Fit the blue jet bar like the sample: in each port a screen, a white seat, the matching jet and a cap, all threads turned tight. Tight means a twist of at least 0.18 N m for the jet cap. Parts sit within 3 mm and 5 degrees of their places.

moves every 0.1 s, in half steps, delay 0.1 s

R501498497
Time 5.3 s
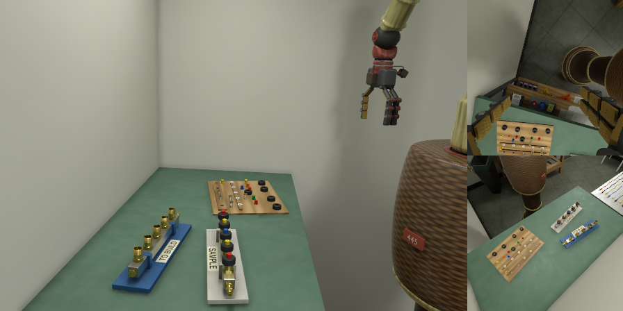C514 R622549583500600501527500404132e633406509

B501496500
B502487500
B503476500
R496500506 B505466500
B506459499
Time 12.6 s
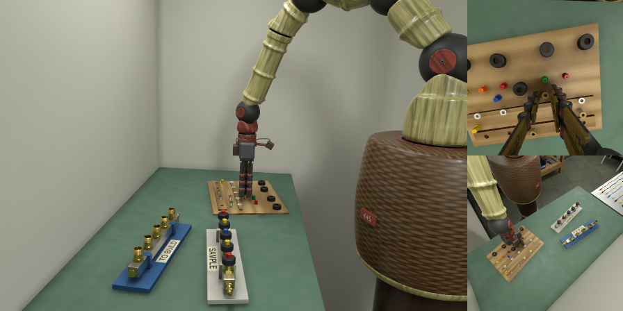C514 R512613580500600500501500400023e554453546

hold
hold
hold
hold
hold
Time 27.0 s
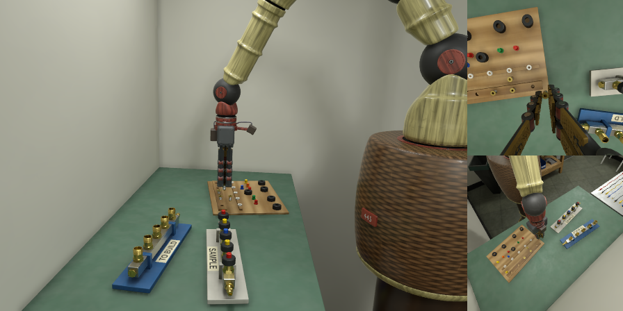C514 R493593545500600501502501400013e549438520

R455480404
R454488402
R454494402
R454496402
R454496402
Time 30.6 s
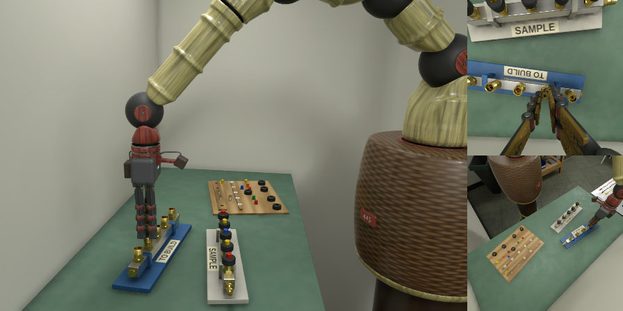C514 R452599463500600500502500400013e529457473

hold
R502496499500500500510
hold
hold
hold
hold
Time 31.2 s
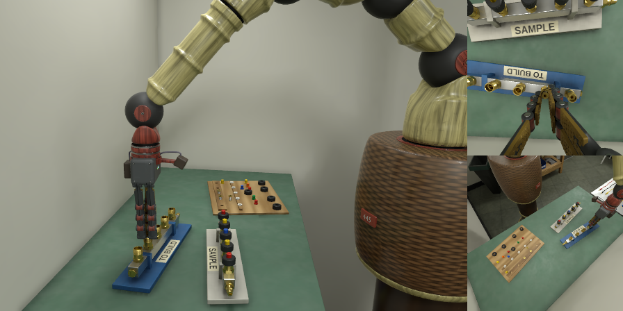C514 R452599463500600500502500400014e529457473

hold
hold
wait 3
R509484518
R516472539
R526472569
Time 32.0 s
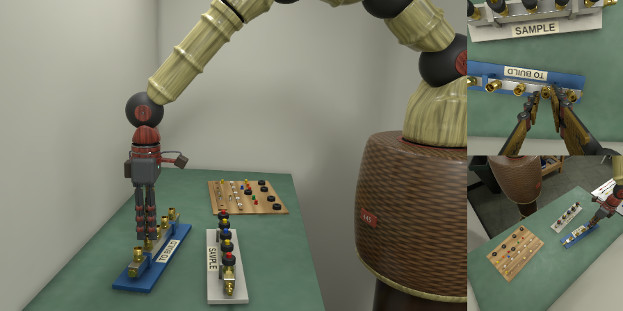C514 R452598464500600500502500400023e529456474

R537484591500498500500
R539494603
R538496605
R538498605
R539496603
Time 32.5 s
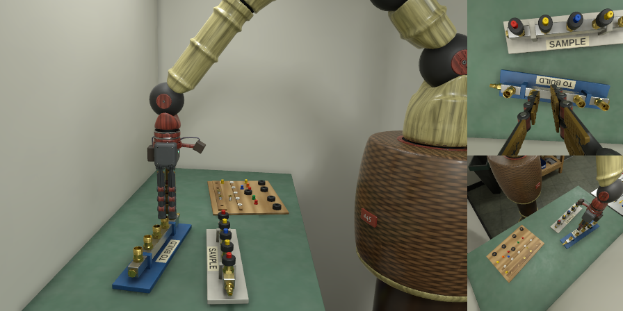C514 R461595488500600499503499400023e533448487

R541496602
R541496602
R539496603
R539496603502498499500
R539496603
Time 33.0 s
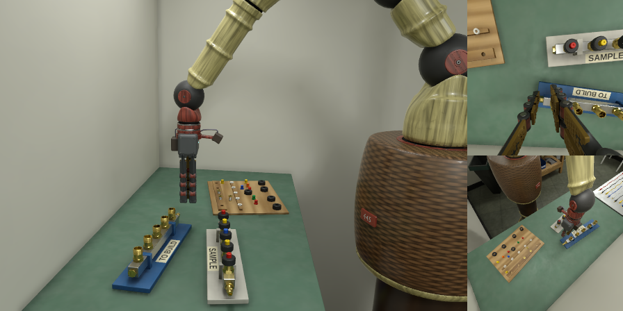C514 R471595517500600499503499400023e538445504

R539496603
R541496600
R541496600
R539498603
R539504601
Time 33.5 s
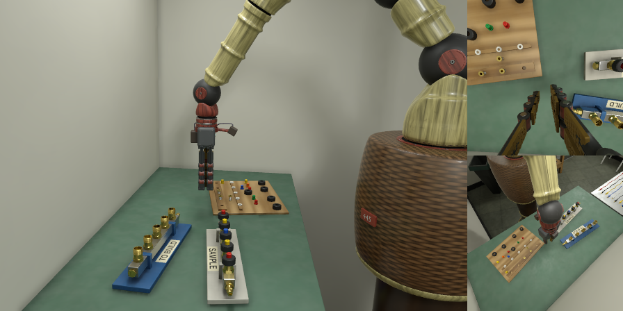C514 R482595548500600500504500400023e545445523

R537516597
R533528588502498499500
R528542564
R518548540
R511542517
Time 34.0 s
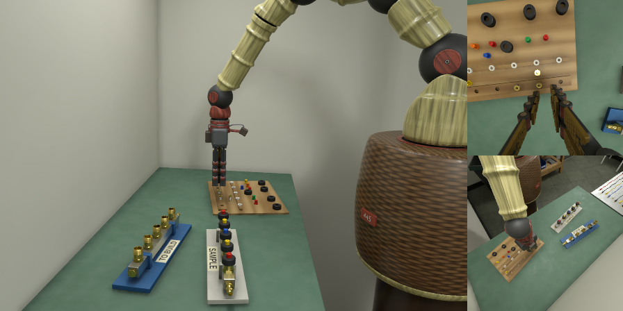C514 R490603571501600499505499400023e546453536

R504528505
R504512498
R504500498501500502500
hold
R502496499
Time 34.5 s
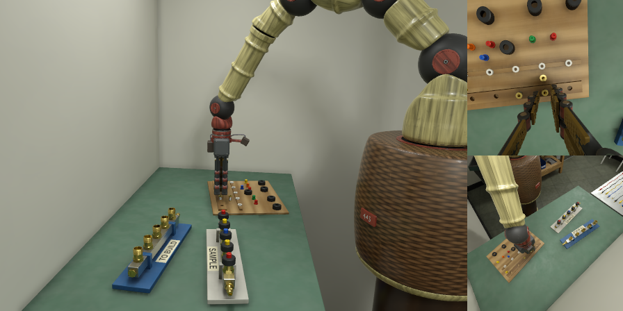C514 R491609572500600500505500400023e546456538

hold
hold
hold
hold
hold
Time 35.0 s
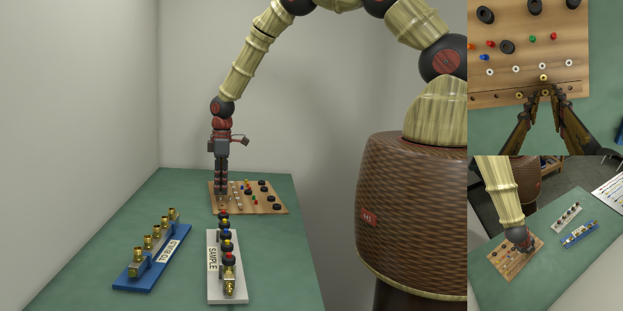C514 R491609572500600500505500400023e546456538

hold
R504496498
R503496497
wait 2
R504496498
hold
R502500499
R503510501
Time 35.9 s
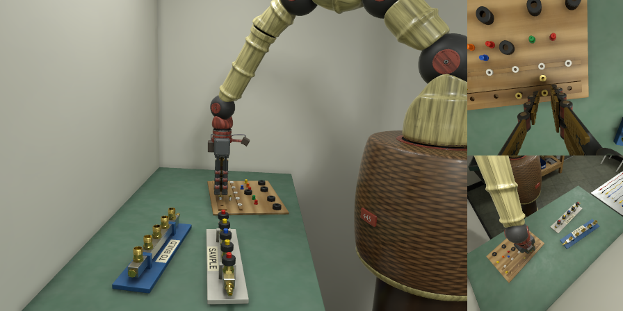C514 R491609572500600500505500400023e546456537

R503516501
R502514499
R502508499
hold
hold
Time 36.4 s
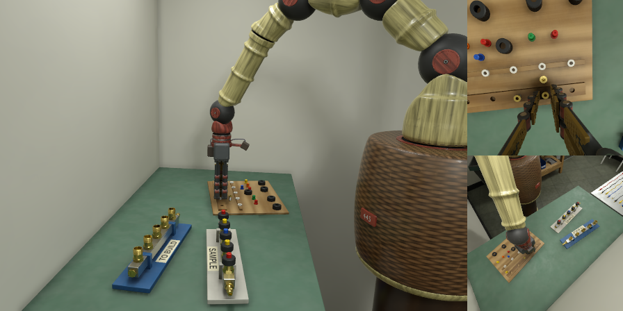C514 R491613573500600500505500400023e545459538

R503494497500500500488
hold
R502496499
hold
hold
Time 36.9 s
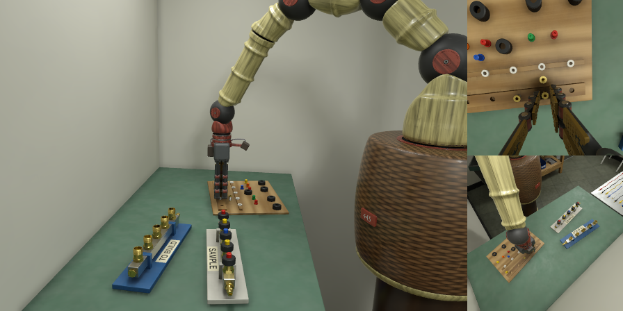C514 R491612573500600500505500400017e545459538

hold
hold
R504496498500500500497
hold
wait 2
R501472497
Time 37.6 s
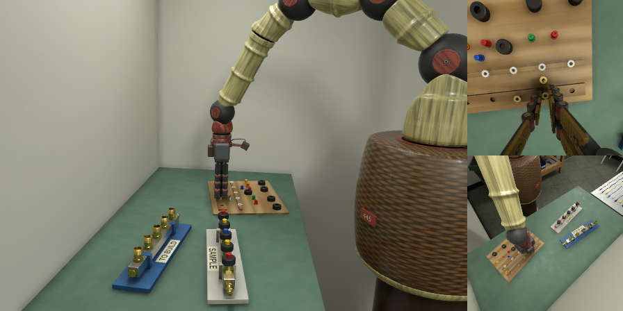C514 R491613573500600500505500400013e545459538

R500446496
R497420486
R494412470
R481418447
R471436423
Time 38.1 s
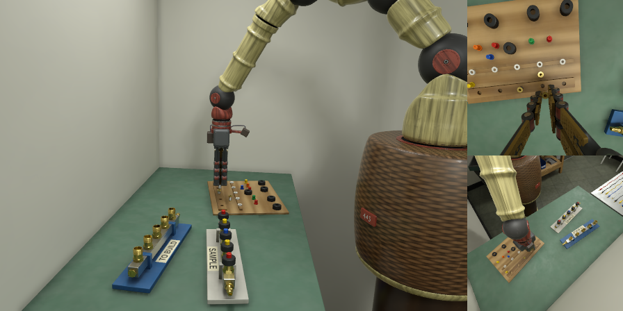C514 R490596568500600500505500400013e548445531

R467460408
R463476403
R464488400
R464494400
R466496400
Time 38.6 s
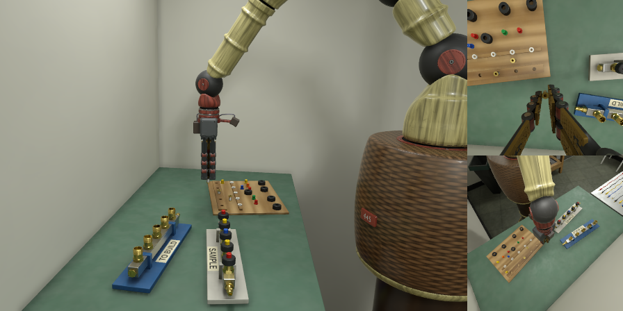C514 R480588546500600501505501400013e545441519

R466496400
R464496400
R464498400
R461496399
R461496399
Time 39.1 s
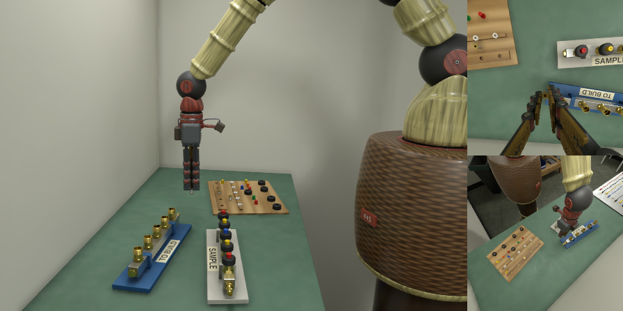C514 R469588516501600500505500400013e539442501

R464496400
R465496402
R465498404
R467500408
R472504421
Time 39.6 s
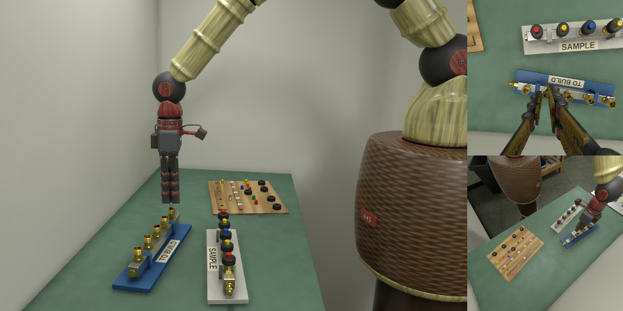C514 R460589492501600500505500400013e535446489

R479510437
R489518463
R496518484
R501510497
R503500501501502502500
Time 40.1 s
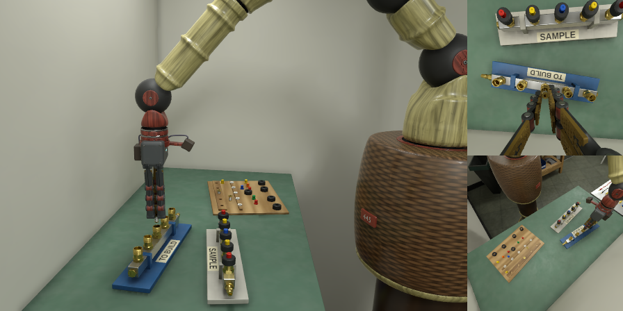C514 R454593477501600500505500400013e531451481

hold
hold
hold
hold
hold
Re484508498
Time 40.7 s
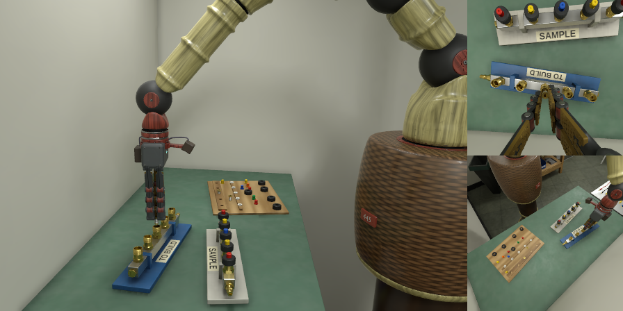C514 R454593478500600500504500400013e531452481

R501496502
hold
hold
hold
R504500500
R506504500
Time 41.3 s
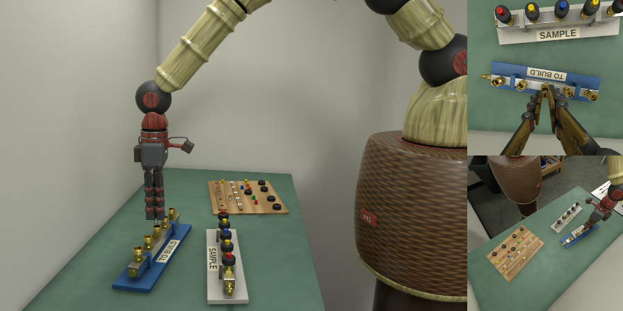C514 R454593478500600500504500400013e531451481

R506514500
R504522500
R503522501
R502512499
R502502499
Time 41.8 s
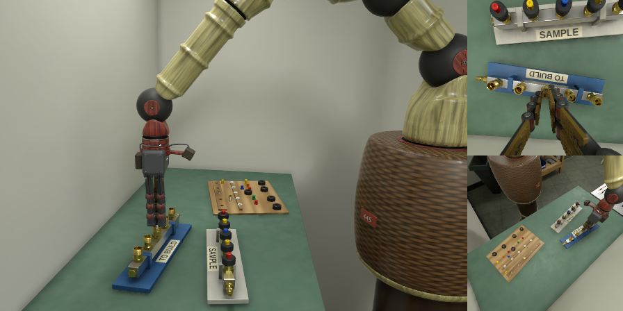C514 R454598478500600500504500400013e529454481

hold
hold
R503496501500500500510
hold
hold
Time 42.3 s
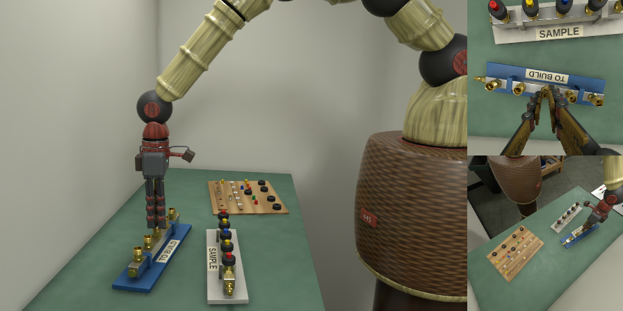C514 R454599478500600500504500400013e529455481

hold
hold
hold
hold
hold
R510482515
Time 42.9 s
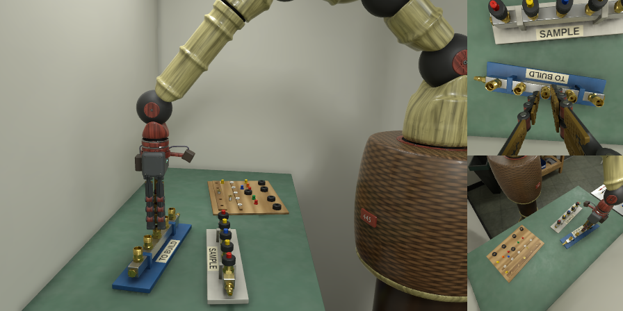C514 R454599478500600500504500400023e529455481

R521472537
R533474566
R545486590
R549492601
R549496601
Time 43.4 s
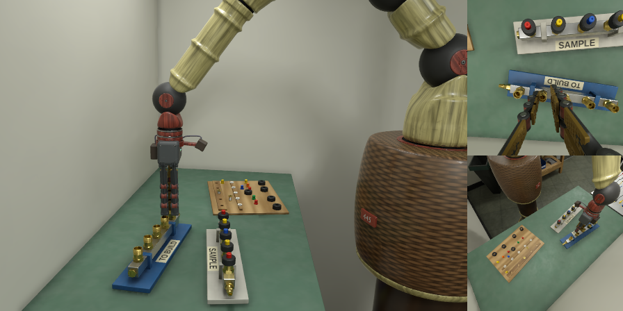C514 R462595494500600500504500400023e533448489

R549498601
R551496598
R552496597
R551494598
R549496601500502500500
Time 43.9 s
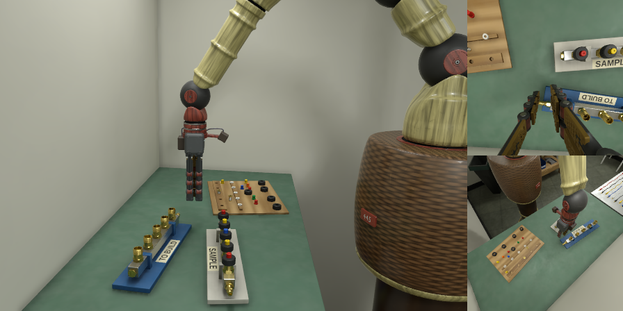C514 R475595522500600500504500400023e539444505

R551496600
R551498600
R549496599
R549498599
R551502598
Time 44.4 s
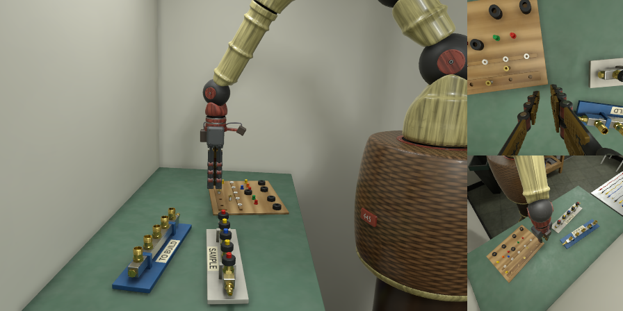C514 R488595549500600499503499400023e546442521

R549514594
R543526586
R533540564502502499500
R522548543
R512542519
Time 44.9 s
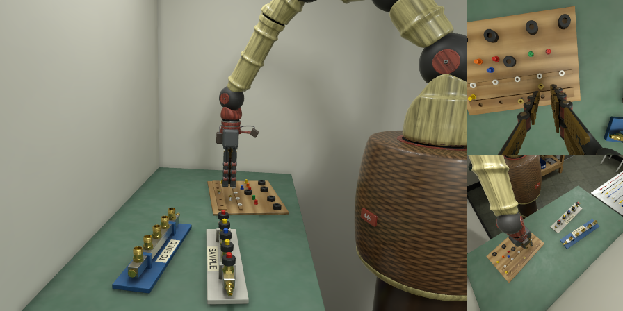C514 R499602572500600499503499400023e550447537

R506530504
R502512499
hold
hold
hold
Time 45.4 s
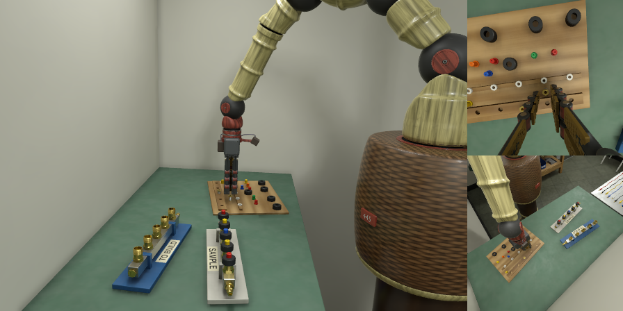C514 R499608574500600500503500400023e549453540

hold
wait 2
R503496497
R502496495
hold
hold
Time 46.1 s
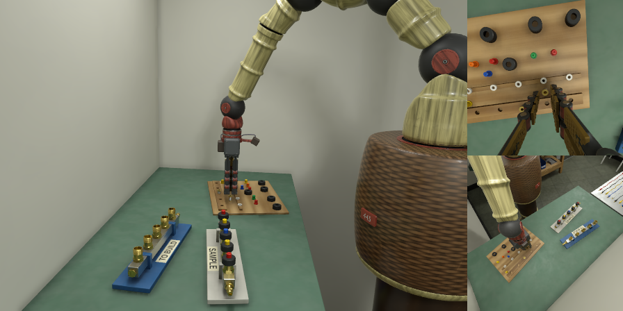C514 R499608573500600500503500400023e549453539

hold
R504506500
R504516500
R504518500
R502510499
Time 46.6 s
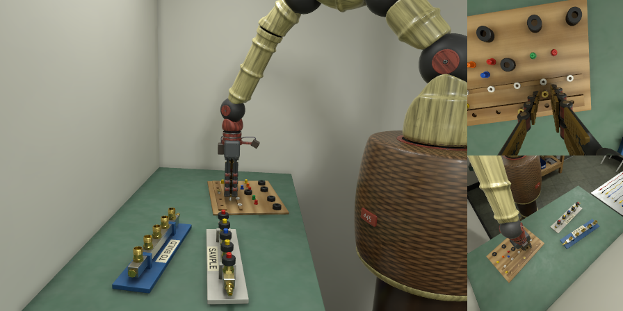C514 R500611574500600500503500400023e548455540

hold
hold
R502496499501500502488
hold
R504498498500500500500
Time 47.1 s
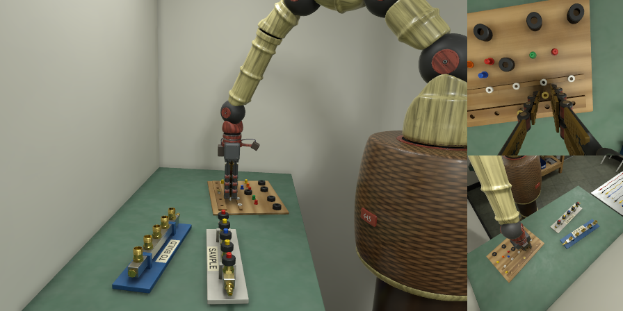C514 R499612574500600500503500400023e548456540

hold
hold
hold
hold
hold
